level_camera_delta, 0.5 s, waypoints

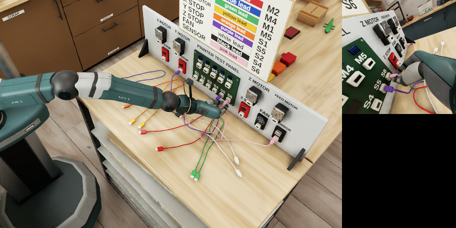R 200 932 784, 65 39 65, 67 11 -74, 0, tips 13 37 124, 16 58 126, 6 45 63. Base. Camera 1009, -1 78 62, 100 1 0

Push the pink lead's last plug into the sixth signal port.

R501501508506502505500t508533485i507466482m500500501
